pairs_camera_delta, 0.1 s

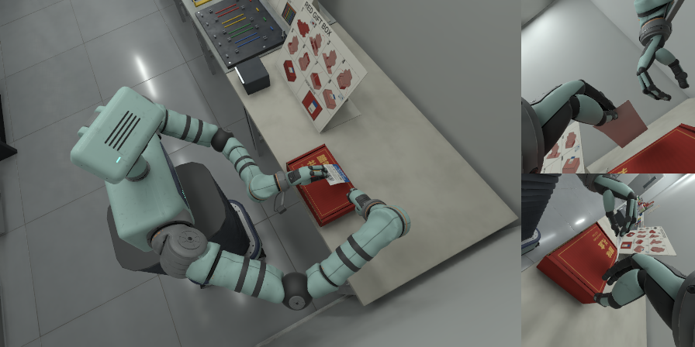R 289 98 859, 22 33 92, -38 -84 39, 26, tips 13 20 104, 18 59 105, 4 58 105. L 197 8 877, 90 3 44, -38 56 74, 0, tips 13 -36 104, 17 -44 104, 3 -44 105. Base. Camera 1859, -11 -38 -92

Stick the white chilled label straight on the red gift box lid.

R: position x=+1 y=-3 z=+9 rotation rx=+0.0 ry=+0.0 rz=+0.0 grip=+1 thumb thumb_x=+0 thumb_y=+0 thumb_z=+0 index index_x=+0 index_y=+0 index_z=+0 middle middle_x=+0 middle_y=+0 middle_z=+0 | L: position x=-4 y=+12 z=+16 rotation rx=+0.2 ry=+0.5 rz=+1.3 thumb thumb_x=+2 thumb_y=-15 thumb_z=-6 index index_x=+0 index_y=+9 index_z=-4 middle middle_x=+1 middle_y=+6 middle_z=-3 | base forward=+0 left=+0 turn_left=+0.0
